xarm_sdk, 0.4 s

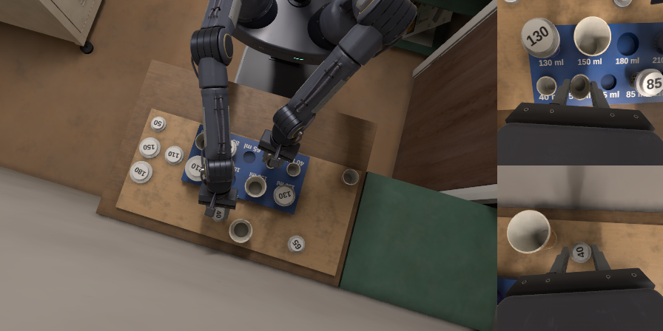R 779 -48 58, 52 6 -85, 14 -99 1, 43. L 573 70 90, 33 -4 -94, -13 -99 0, 39. Base. Camera 761 45 1119, -15 -4 -99, -29 96 0
right.set_servo_cartesian([779.4, -48.2, 57.9, 179.5, -31.5, 8.0])
right.set_gripper_position(334)
left.set_servo_cartesian([572.9, 70.2, 89.6, -180.0, -19.7, -7.5])
left.set_gripper_position(303)
base.move(0.0, 0.0, 0.0)

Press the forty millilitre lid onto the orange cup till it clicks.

right.set_servo_cartesian([779.4, -46.6, 56.6, 179.5, -31.5, 8.1])
left.set_servo_cartesian([570.5, 71.4, 88.7, -180.1, -19.6, -7.5])
left.set_gripper_position(288)
base.move(-0.1, -0.1, 0.0)
